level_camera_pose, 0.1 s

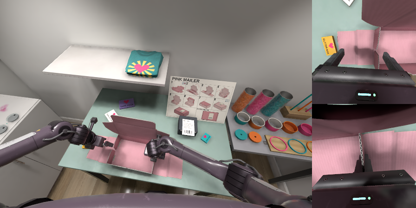R -1 819 257, 3 98 17, 98 0 -21, 3. L -303 716 296, 11 96 25, 96 -3 -28, 110. Base. Camera 835, 0 78 62, 100 0 0
R500705314503598517598500479003 L424679324511596525596497472110 B500500500

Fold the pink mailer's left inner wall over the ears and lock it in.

R500708314503599517598501479000 L414683325510597520595496469110
